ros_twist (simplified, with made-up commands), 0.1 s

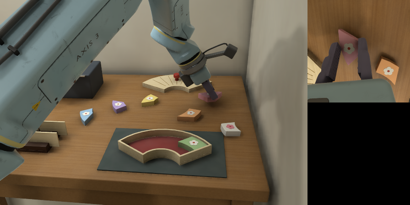R 628 -302 41, 10 -50 -86, -98 -19 0, 31. Camera -90 -276 403, 87 15 -47, 15 -99 -5

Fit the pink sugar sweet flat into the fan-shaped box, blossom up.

twist: {linear: {x: -0.158, y: 0.071, z: 0.060}, angular: {x: 0.00, y: 0.00, z: -0.35}}
gripper: {position: 0.028}
